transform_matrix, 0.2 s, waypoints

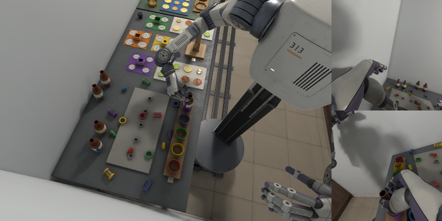R 229 -264 119, -34 79 -51, 92 39 -2, 9, tips 15 29 124, 16 60 125, 6 45 62, -10 43 56, -22 42 51. L 425 113 414, -9 -85 -52, -85 34 -41, 96, tips 15 11 123, 21 -104 125, 4 -104 125, -13 -105 122, -28 -103 103. Base. Camera 662 -72 860, -37 -27 -89, -67 74 5
right matrix: -0.178 0.922 -0.343 0.229 0.475 0.386 0.791 -0.264 0.862 -0.022 -0.507 0.119; gripper: 0.009; thumb: 0.015 0.029 0.124; index: 0.016 0.060 0.125; middle: 0.006 0.045 0.062; ring: -0.010 0.043 0.056; little: -0.022 0.042 0.051
left matrix: -0.526 -0.846 -0.086 0.425 -0.403 0.337 -0.851 0.113 0.749 -0.413 -0.519 0.414; gripper: 0.096; thumb: 0.015 0.011 0.123; index: 0.021 -0.104 0.125; middle: 0.004 -0.104 0.125; ring: -0.013 -0.105 0.122; little: -0.028 -0.103 0.103
base: 0.000 0.000 0.000

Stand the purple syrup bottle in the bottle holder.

right matrix: -0.178 0.923 -0.342 0.229 0.476 0.385 0.790 -0.264 0.861 -0.022 -0.508 0.115; gripper: 0.008; thumb: 0.015 0.028 0.124; index: 0.016 0.061 0.125; middle: 0.006 0.045 0.063; ring: -0.010 0.042 0.056
left matrix: -0.526 -0.846 -0.086 0.425 -0.403 0.337 -0.851 0.113 0.749 -0.413 -0.518 0.414; index: 0.021 -0.103 0.125; middle: 0.004 -0.105 0.125
